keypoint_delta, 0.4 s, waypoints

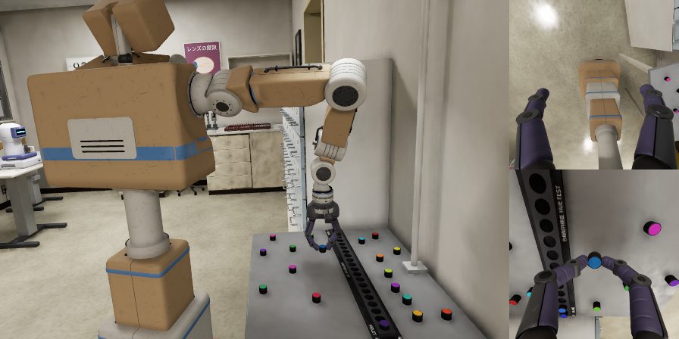R 175 463 950, 0 100 7, -100 0 3, 15, tips 0 -15 146, 0 17 146. L -278 193 1359, 0 100 0, 96 0 -29, 126, tips 0 75 146, 0 -74 147. Base. Camera 523, -1 22 97, 100 6 0

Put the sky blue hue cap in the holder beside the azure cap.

R557501598487498513514498512t500510496i500485494 L500500500499500500499500500 B500500500
